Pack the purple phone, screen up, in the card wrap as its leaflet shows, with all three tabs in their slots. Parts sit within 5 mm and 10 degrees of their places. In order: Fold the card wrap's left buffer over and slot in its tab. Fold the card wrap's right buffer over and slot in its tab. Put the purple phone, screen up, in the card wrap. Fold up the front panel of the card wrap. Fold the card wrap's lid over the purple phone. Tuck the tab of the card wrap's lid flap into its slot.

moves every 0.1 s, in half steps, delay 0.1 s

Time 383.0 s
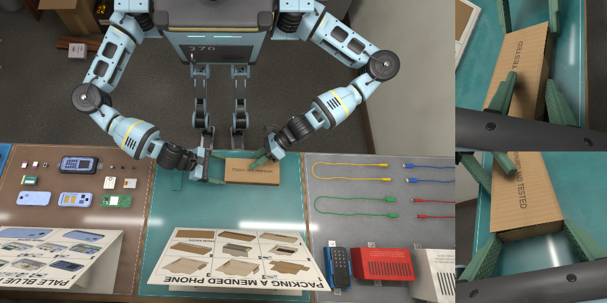C567 R498729327583556496495501400084e388680369 L520724330427557461503559581039e620669393

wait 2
L500514502512500498505
L500514502516500498500
L500514500520500499500
L500514498521498497500
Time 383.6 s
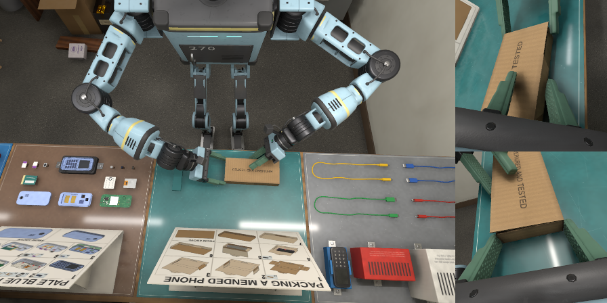C567 R498729327583556496495501400084e388680369 L520724330427558464503555583040e619668393

L500516498
hold
hold
hold
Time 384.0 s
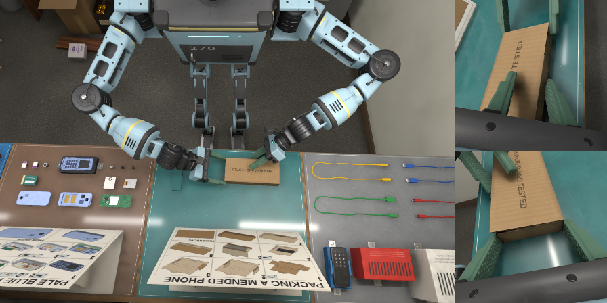C567 R498729327583556496495500400084e388680369 L520724330427560466503553585040e619668392

hold
hold
hold
hold
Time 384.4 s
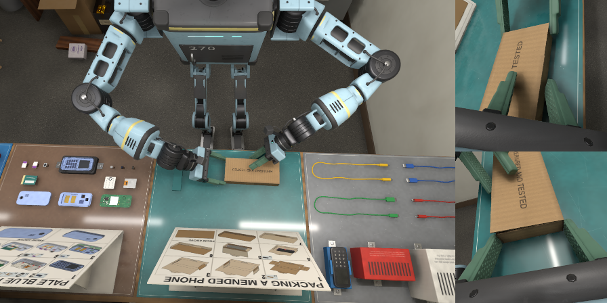C567 R498729327583556496495500400084e388680369 L520724330428560466503553585039e619668392

hold
hold
hold
L500516500504500499506
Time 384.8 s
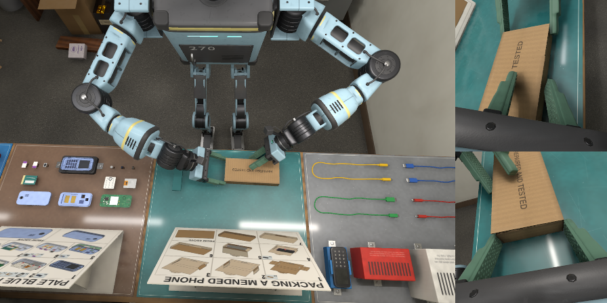C567 R498729327583556496495500400084e388680369 L520724330428560466503552585039e619668392

L500516500500500498500
L500516500498500498500
L500516500498498498500
L500516500500498498506
